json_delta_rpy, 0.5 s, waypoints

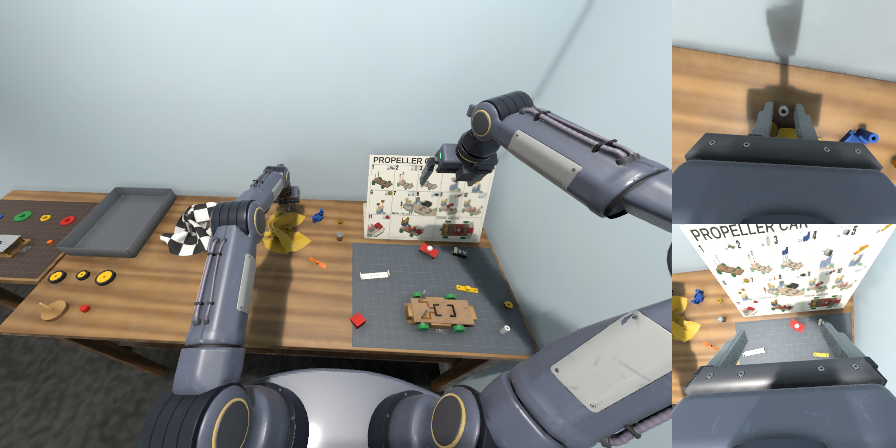R 568 -255 332, 40 0 -91, 0 -100 0, 110. L 769 230 26, 37 2 -93, 6 -100 0, 30. Base. Camera 53 3 728, 66 3 -75, 5 -100 0

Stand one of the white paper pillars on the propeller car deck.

{"right": {"position": {"x": 0.2, "y": 0.0, "z": -0.1}}, "left": {"position": {"x": 0.2, "y": 0.2, "z": -0.3}, "grip": 0.11}, "base": {"forward": 0.1, "left": 0.0, "turn_left": 0.0}}
